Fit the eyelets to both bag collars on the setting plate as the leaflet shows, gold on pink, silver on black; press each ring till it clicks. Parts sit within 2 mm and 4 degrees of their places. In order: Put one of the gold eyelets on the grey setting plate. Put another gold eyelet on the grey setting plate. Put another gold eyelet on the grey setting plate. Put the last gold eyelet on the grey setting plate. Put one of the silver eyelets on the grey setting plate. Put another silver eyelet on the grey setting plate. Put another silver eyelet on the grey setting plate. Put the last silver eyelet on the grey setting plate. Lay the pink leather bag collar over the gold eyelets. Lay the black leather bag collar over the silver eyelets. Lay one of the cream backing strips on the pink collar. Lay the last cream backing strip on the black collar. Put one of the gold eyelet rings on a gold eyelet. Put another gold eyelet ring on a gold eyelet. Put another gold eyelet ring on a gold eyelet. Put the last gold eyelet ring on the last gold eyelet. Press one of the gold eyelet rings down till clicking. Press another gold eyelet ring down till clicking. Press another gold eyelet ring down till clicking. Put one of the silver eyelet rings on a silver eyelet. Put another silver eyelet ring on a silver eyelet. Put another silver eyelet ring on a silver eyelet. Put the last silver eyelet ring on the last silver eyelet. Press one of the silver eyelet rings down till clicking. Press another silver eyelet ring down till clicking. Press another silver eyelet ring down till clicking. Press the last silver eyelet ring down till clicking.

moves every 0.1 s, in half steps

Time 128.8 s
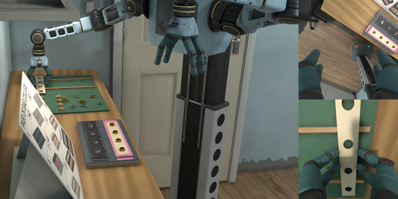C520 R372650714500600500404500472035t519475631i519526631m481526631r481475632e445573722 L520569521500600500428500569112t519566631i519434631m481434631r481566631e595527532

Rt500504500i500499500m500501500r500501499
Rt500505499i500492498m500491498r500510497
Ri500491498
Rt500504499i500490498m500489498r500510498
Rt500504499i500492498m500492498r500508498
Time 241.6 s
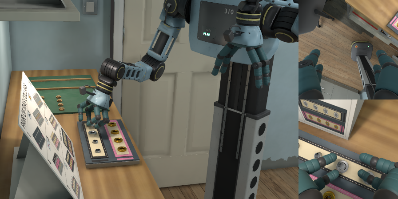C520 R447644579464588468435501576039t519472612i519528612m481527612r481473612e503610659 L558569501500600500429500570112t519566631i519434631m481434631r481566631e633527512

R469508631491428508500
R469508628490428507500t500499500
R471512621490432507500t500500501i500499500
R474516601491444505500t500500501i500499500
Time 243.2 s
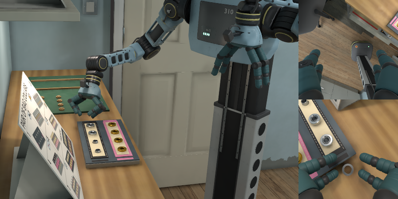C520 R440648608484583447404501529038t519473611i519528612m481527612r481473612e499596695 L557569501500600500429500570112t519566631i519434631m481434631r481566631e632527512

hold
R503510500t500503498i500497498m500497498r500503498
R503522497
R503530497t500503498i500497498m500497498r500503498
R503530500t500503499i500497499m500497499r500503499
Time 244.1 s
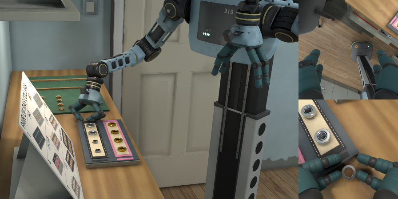C520 R441655607484583446404501529025t519481609i519522609m481521609r481479609e500598693 L557569501500600500429500570112t519566631i519434631m481434631r481566631e632527512

Rt500505500i500495500m500495500r500505500
R501500501t500505500i500495500m500500501r500500501
Rt500505500i500495500m500501500r500499500
Rt500505500i500495500
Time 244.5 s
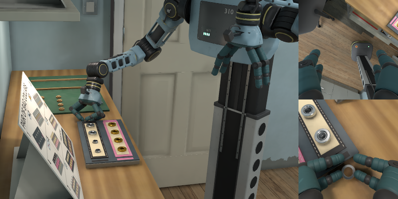C520 R441655607484583447404501529013t519487609i519516609m481519609r481481610e500598693 L558569501500600500429500570112t519566631i519434631m481434631r481566631e632527512

Rt500505500i500495500
Rt500505500i500495500
Rt500505500i500495500
Rt500505500i500495500
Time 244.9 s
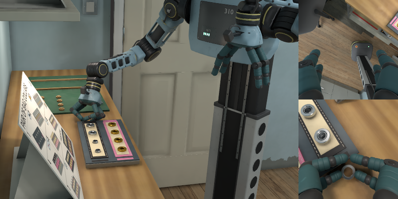C520 R441655607484583447404501529001t519493609i519510609m481520609r481480609e500598693 L558569501500600500429500570112t519566631i519434631m481434631r481566631e632527512

Rt500503500i500495500
Rt500500499i500499500m500499500r500501500
R501498501t500501499i500498498m500497499r500503499
R501496501
R501494501t500502499i500498498m500497499r500503499
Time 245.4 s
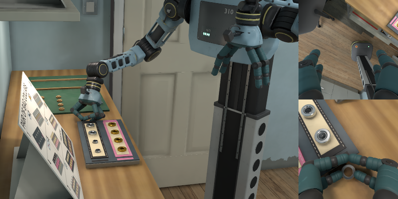C520 R441655607484583447404501529000t519495609i519508609m481518609r481482609e500598693 L557569501500600500429500570112t519566631i519434631m481434631r481566631e632527512

R501492501
R501492501r500502499
R500490500t500502499
R502484496
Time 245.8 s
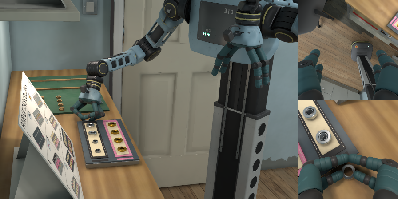C520 R441653607484583447404501529000t519495609i519508609m481517608r481483608e500597693 L557569501500600500429500570112t519566631i519434631m481434631r481566631e632527512

R503476494500502500500
R503472492500504500500
R505472490500506500500m500498499
R506474483500508500500
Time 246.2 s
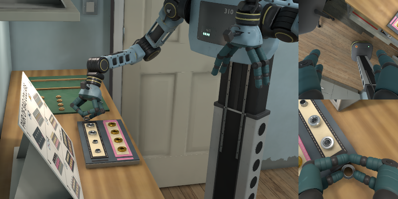C520 R441649605483583447405501532000t519495609i519508609m481517608r481483608e499597693 L557569501500600500429500570112t519566631i519434631m481434631r481566631e632527512

R509478475500510500500
R511482462500516500500
R516486452500522500500t500501499
R516488444499524501500
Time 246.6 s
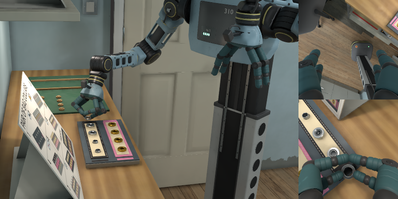C520 R443646599478583449409501541000t519495609i519508609m481517608r481483608e500600689 L557569501500600500429500570112t519566631i519434631m481434631r481566631e632527512

R517488443499526501500
R518490440500526500500
R518492440500526500500t500501499
R518496437500528500500
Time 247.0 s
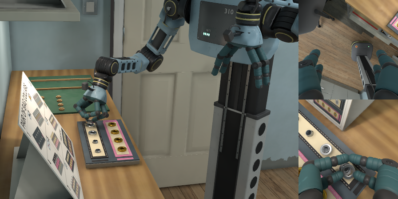C520 R445645588470583453416501555000t519495609i519508609m481517608r481483608e502605680 L558569501500600500429500570112t519566631i519434631m481434631r481566631e632527512

R518498437499528501500
R518498437499528501500
R519498438500528500500
R518496440500526500500e512512428
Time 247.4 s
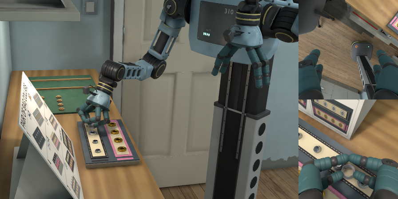C520 R448645577463583459427501568000t519495609i519508609m481517608r481483608e505610667 L558569501500600500429500570112t519566631i519434631m481434631r481566631e632527512

R518498440500526500500e511508430
R516498441499526501500
R516500441499526501500
R514498448500522500500
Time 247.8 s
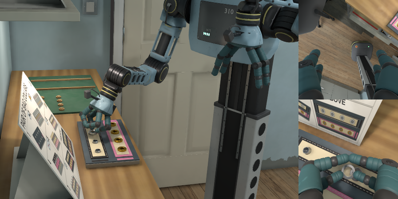C520 R450645566457583465439501579000t519495609i519508609m481517608r481483608e507611655 L558569501500600500429500570112t519566631i519434631m481434631r481566631e632526512

R514498454500520500500t500500499
R511500462500516500500i500499498
R508500468500516500500
R507502472500514500500i500499499
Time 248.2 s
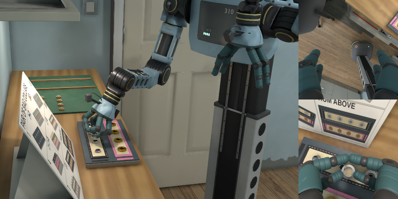C520 R452645559453583471447500585000t519494608i519508608m481517608r481483608e509611646 L558569501500600500429500570112t519566631i519434631m481434631r481566631e633526512

R506500475499512501500
R506500483499508501500t500501500
R503498492
hold
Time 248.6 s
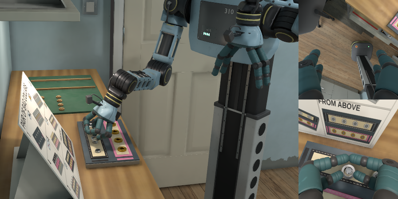C520 R453645556452583472451501587000t519495608i519508608m481517608r481483608e510610641 L558569501500600500429500570112t519566631i519434631m481434631r481566631e633526512

Ri500498499
hold
Rt500501499
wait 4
R498500504
R498502507
hold
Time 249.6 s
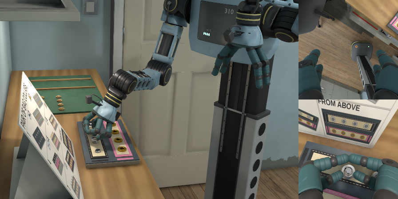C520 R453645556452583472451501587000t519495608i519508608m481517608r481483608e510610641 L558569501500600500429500570112t519566631i519434631m481434631r481566631e633526512

R498504504
R500506503
R500508503
R500510503
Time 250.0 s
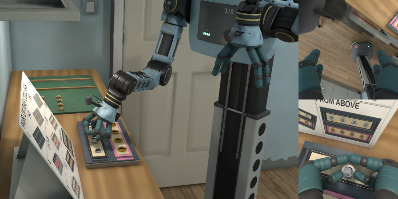C520 R452647557452583472451501587000t519495608i519508608m481517608r481483608e510610642 L558569501500600500429500570112t519566631i519434631m481434631r481566631e633526512

R500510503
hold
hold
hold
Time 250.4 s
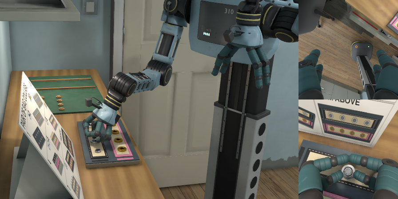C520 R452648557452583472451501587000t519495608i519508608m481517608r481483608e510610642 L558569501500600500429500570112t519566631i519434631m481434631r481566631e633526512

R500500503
hold
hold
R500498503t500499501i500501500m500499500r500501500
R500496503t500490502i500508502m500504501r500497501
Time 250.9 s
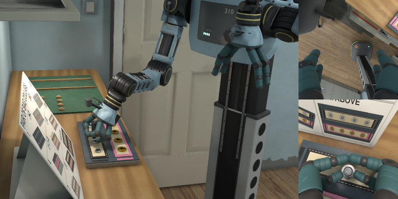C520 R452648557452583472451501587000t519495608i519508608m481517608r481482608e511610642 L558569501500600500429500570112t519566631i519434631m481434631r481566631e633526512

R500494503t500482503i500517503m500509503r500492503
R500494503t500481502i500518503m500510503r500490503
R501494501t500486502
R501492504
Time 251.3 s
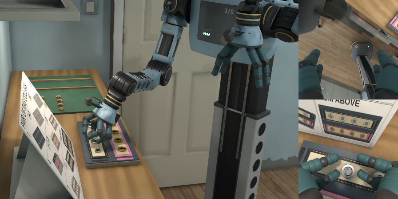C520 R452647557452583472451501587033t519475611i519525611m481526611r481474611e510610642 L558569501500600500429500570112t519566631i519434631m481434631r481566631e633526512

R500480514500502500500
R499472534501508499500e497504517
R495476576503516497500e504510543
R492490617503526494500e516514567
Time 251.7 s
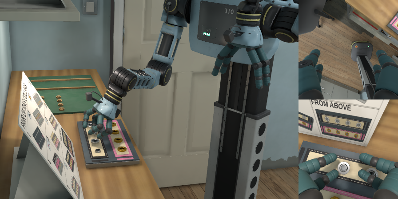C520 R452644562451583474454501589039t519472612i519527612m481527611r481473612e511611645 L558569501500600500429500570112t519566631i519434631m481434631r481566631e633527512

R488500648503534494500e527514584
R489504661503538494500e532512590
R489504667503538494500e537506592
R489504669504538493500e538500590
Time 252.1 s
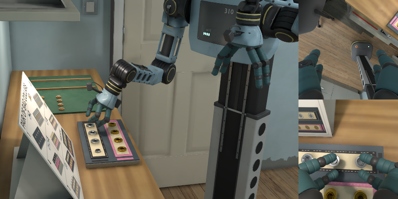C520 R450644588450585485473501596039t519472612i519527612m481527611r481473612e516613661 L558569501500600500429500570112t519566631i519434631m481434631r481566631e633527512

R489504669504538493500e540494586
R487504668503540492500e543490581
R487502671502540493500e543486575
R487502671502540493500e544482568
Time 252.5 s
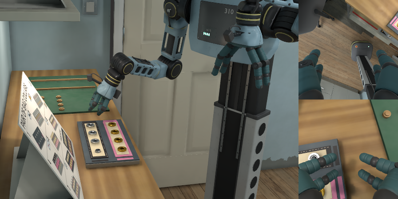C520 R448644617452588496495502600039t519472612i519527612m481527611r481473612e524612676 L558569501500600500429500570112t519566631i519434631m481434631r481566631e632526512

R489502669503538494500e545480562
R489502669502538493500e542478554
R489504664502538493500e538478547
R491508657502538493500e534478537
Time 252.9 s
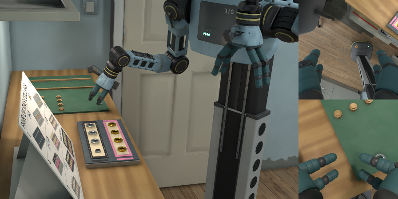C520 R446645646456590506517502598039t519472612i519527612m481527611r481473612e531608686 L558569501500600500429500570112t519566631i519434631m481434631r481566631e632527512

R491512631502532496500e526484528
R495516600502524496500e519488518
R497514561
hold
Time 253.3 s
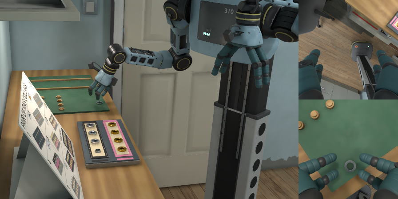C520 R445647664460591513532501595039t519472612i519527612m481527611r481473612e535605690 L558569501500600500429500570112t519566631i519434631m481434631r481566631e632526512

hold
hold
hold
hold
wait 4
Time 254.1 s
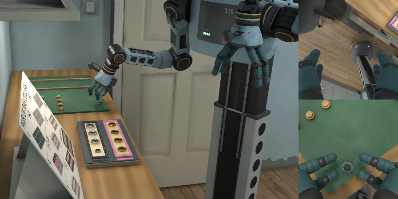C520 R445647665461591514533500595039t519472612i519527612m481527611r481473612e535605690 L558569501500600500429500570112t519566631i519434631m481434631r481566631e632526512

R499510499t500502498i500497498m500497498r500503498
R496522496
R494530497t500502498i500497498r500503498
R497530500t500503498i500497499m500497499r500503499
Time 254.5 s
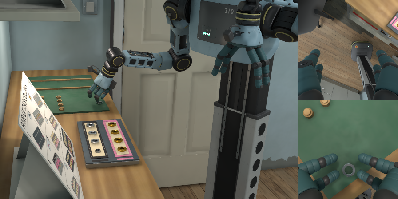C520 R444651665461591514533500595034t519474610i519525610m481525610r481475610e535606689 L558569501500600500429500570112t519566631i519434631m481434631r481566631e632526512

R501524501t500503498i500497499m500496499r500503499
R501516501t500504499i500496499m500496499r500504499
Rt500505500i500495500m500495500r500505500
R501502501t500505500i500495500m500495500r500505500
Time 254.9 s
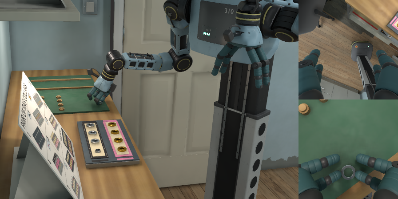C520 R444654665461591514533500595025t519479609i519520609m481520609r481480609e535606688 L558569501500600500429500570112t519566631i519434631m481434631r481566631e632526512

Rt500505500i500495500m500495500r500505500
Rt500505500i500495500m500501500r500500499
Rt500505500i500495500m500501500r500499500
Rt500505500i500495500
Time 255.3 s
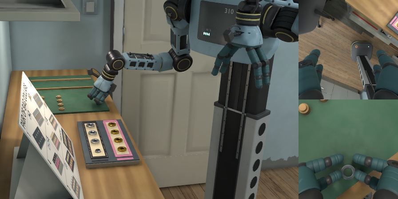C520 R444654665461591514533500595013t519486609i519515609m481520609r481480609e535606688 L558569501500600500429500570112t519566631i519434631m481434631r481566631e632526512

Rt500505500i500495500
Rt500505500i500495500
Rt500505500i500495500
Rt500505500i500495500
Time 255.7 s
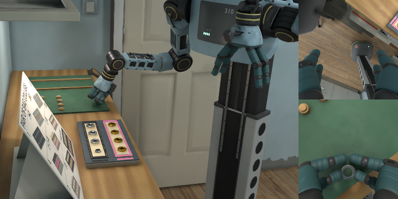C520 R444654665461591514533500595001t519492609i519509609m481520609r481480609e535606688 L558569501500600500429500570112t519566631i519434631m481434631r481566631e632526512

Rt500505500i500495500
Rt500500499i500499499m500498499r500502499
R501498501t500501498i500497497m500495497r500505497
R501496501t500499499i500499498m500497499r500503499
R501494501t500503499i500496498m500495498r500506498
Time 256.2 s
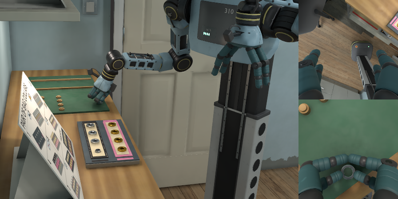C520 R444654665461591514533500595000t519493608i519507608m481517608r481482608e535606688 L558569501500600500429500570112t519566631i519434631m481434631r481566631e632526512

R501494501t500501500i500498499m500498500r500502500
R501492501
R500488500r500502499
R502474493500498500500
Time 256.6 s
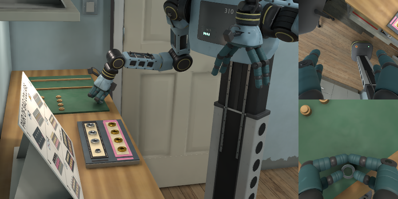C520 R444652665460591513533500595000t519493609i519506608m481517609r481483609e535606688 L558569501500600500429500570112t519566631i519434631m481434631r481566631e632526512

R503458480500492500500e488498508
R506458442500476500500e480498508
R510466403500458500500e473502503
R513480370500446500500e462506494
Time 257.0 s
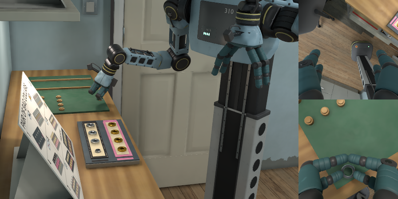C520 R445646656459591509521500598000t519493609i519506608m481517609r481483609e533606689 L558569501500600500429500570112t519566631i519434631m481434631r481566631e632526512

R516490353499440501500e455510487
R519496348499436501500e448510480
R519498348497436500500e443512471
R521498346499434499500e436512461
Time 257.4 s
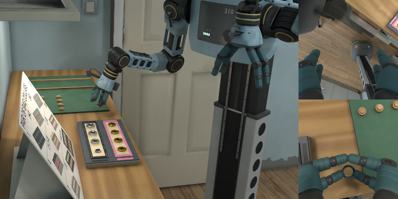C520 R448645630458591494485499599000t519493609i519506608m481517609r481483609e524608686 L557569501500600500429500570112t519566631i519434631m481434631r481566631e632526512

R519498345499434499500e432512451
R519500345497434500500e433510443
R521500346497434500500
R521498346497434500500
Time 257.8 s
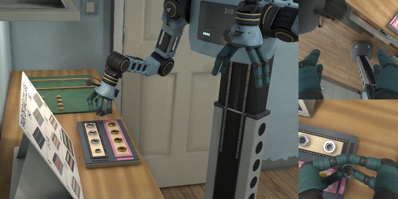C520 R451645602464591479449499586000t519493609i519506608m481517609r481483609e513610676 L557569501500600500429500570112t519566631i519434631m481434631r481566631e632526512

R522496345496434498500
R522498345496434498500
R522498345497434500500
R522496345497434500500
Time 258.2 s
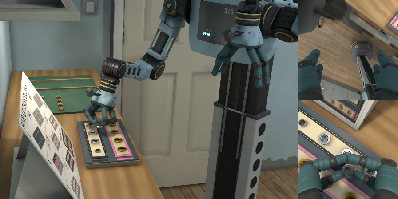C520 R455645575475591467420500560000t519493609i519506608m481517609r481483609e503610660 L558569501500600500429500570112t519566631i519434631m481434631r481566631e632526512

R523496347497434500500
R522496351497436500500
R522498359497438500500
R519502383497448500500
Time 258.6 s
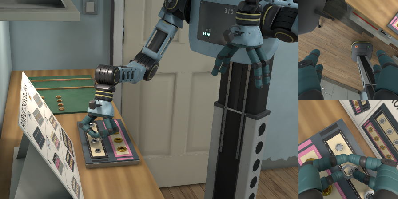C520 R459645549489591461403500526000t519493609i519506608m481517609r481483609e495604640 L558569501500600500429500570112t519566631i519434631m481434631r481566631e633526512

R516504414497462500500
R509502451497478500500
R505500479
R503498494497496500500
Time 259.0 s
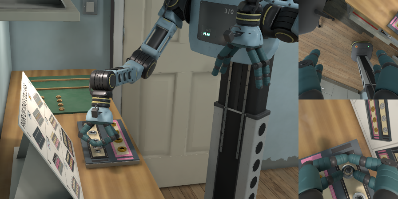C520 R461646537497591459400500509000t519493609i519506608m481517609r481483609e494599630 L558569501500600500429500570112t519566631i519434631m481434631r481566631e633527512

R501498501i500499499
hold
hold
hold
R498500504i500498499
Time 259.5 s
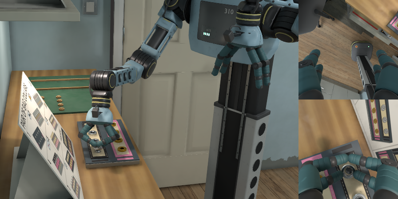C520 R461646537497591458400500508000t519493609i519507609m481517609r481483609e494599630 L558569501500600500429500570112t519566631i519434631m481434631r481566631e633526512

R497502503
hold
R500504503
R500506503
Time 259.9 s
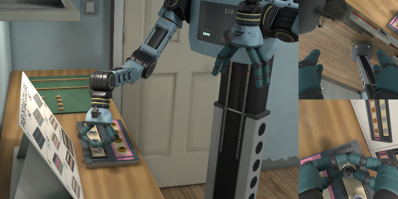C520 R461647537497591458400500508000t519493609i519507609m481517609r481483609e494599630 L558569501500600500429500570112t519566631i519434631m481434631r481566631e633526512

R501510504
R500510503
R500510503
R500506503
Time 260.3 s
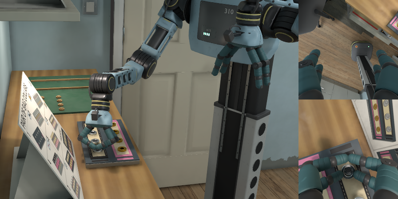C520 R461649537497591458400500508000t519493609i519507609m481517609r481483609e494599630 L558569501500600500429500570112t519566631i519434631m481434631r481566631e633526512

hold
hold
hold
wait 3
R500498506
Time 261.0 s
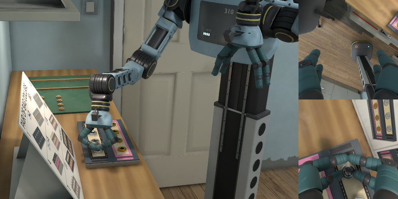C520 R461649537497591458400500508000t519493609i519507609m481517609r481483609e494599630 L558569501500600500429500570112t519566631i519434631m481434631r481566631e633526512

hold
hold
hold
hold
R501496501t500496500i500503500m500500499r500499500
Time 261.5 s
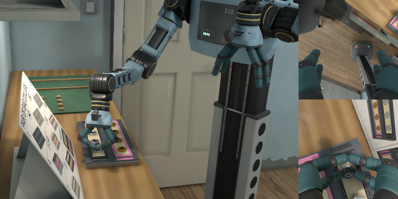C520 R461649537497591458400500508000t519493609i519507609m481517609r481483609e494599631 L558569501500600500429500570112t519566631i519434631m481434631r481566631e633526512

R501494501t500488501i500512501m500504500r500496500
R500492503t500483501i500517501m500507501r500493501
R500492503i500515501m500507501
R500492503t500492500
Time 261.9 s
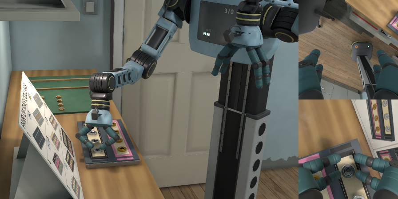C520 R461648537497591458400500508026t519478610i519520610m481522609r481478609e494599631 L558569501500600500429500570112t519566631i519434631m481434631r481566631e633526512

R500484503
R503476503
R511470506r500499500
R521468508
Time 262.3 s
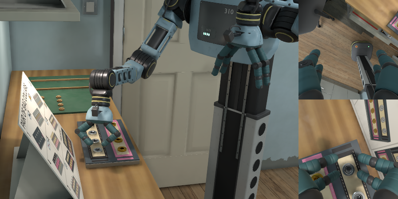C520 R461645537497591458400500508033t519475610i519524610m481524609r481476609e494599631 L558569501500600500429500570112t519566631i519434631m481434631r481566631e633526512

R525472509
R525478509e498504510
R515486508
R508494506
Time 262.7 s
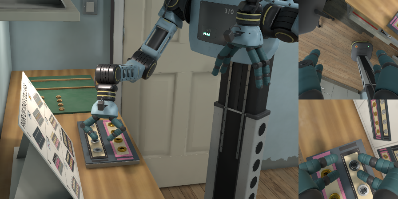C520 R465640539496591458400500508033t519475610i519524610m481524609r481475610e494600633 L558569501500600500429500570112t519566631i519434631m481434631r481566631e633527512

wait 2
R500498503
hold
Rt500498502i500502502m500502502r500498502
Rt500490512i500511512m500511512r500490512
